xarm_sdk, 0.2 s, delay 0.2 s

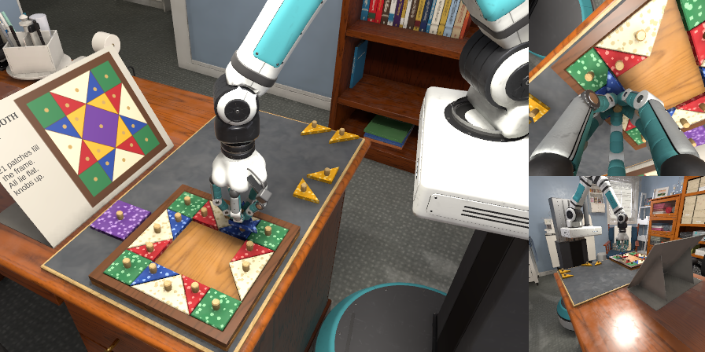R 470 182 104, -1 -1 -100, 99 -15 0, 8, tips 0 -11 146, 11 -4 146, 8 10 147, -8 10 147, -11 -4 146. Base. Camera 240 770 704, 23 -74 -63, -95 -30 1
arm.set_servo_cartesian([470.1, 182.3, 104.3, -179.8, 0.5, 81.1])
arm.set_gripper_position(46)
arm.move_thumb(0.0, -10.9, 146.4)
arm.move_index(11.0, -3.5, 146.5)
arm.move_middle(7.6, 10.4, 146.8)
arm.move_ring(-8.1, 10.2, 146.6)
arm.move_little(-11.3, -3.7, 146.0)
base.move(0.0, 0.0, 0.0)

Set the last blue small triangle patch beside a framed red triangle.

arm.set_servo_cartesian([463.9, 274.8, 102.2, -180.1, -0.1, 80.0])
arm.set_gripper_position(0)
arm.move_thumb(0.0, 2.1, 138.3)
arm.move_index(-6.8, 2.3, 134.5)
arm.move_middle(-4.7, -6.4, 134.3)
arm.move_ring(3.7, -5.7, 134.4)
arm.move_little(5.8, 1.3, 135.1)
base.move(0.2, 0.1, 0.0)
